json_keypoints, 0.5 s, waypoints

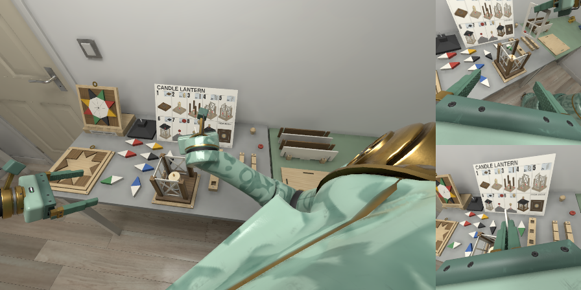R 459 -248 1106, 74 -35 -58, -44 -90 -2, 2. L 505 99 1085, 7 -81 -58, -100 -8 -1, 110. Base. Head -38 49. Camera 84 -48 1545, 52 -40 -76, -61 -79 0
{"right": {"points": [370.6, -206.4, 1175.1, 464.2, -238.3, 1106.2, 454.5, -258.3, 1105.9]}, "left": {"points": [496.4, 196.9, 1154.2, 440.5, 94.0, 1084.2, 570.0, 105.0, 1085.2]}, "base": [0.0, 0.0, 0.000], "head": [-0.661, 0.856]}

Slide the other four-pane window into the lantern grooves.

{"right": {"points": [398.2, -114.8, 1166.4, 477.4, -178.6, 1101.9, 463.2, -193.0, 1102.0]}, "left": {"points": [496.8, 197.0, 1154.1, 440.4, 94.2, 1084.3, 570.0, 104.8, 1085.1]}, "head": [-0.659, 0.855]}
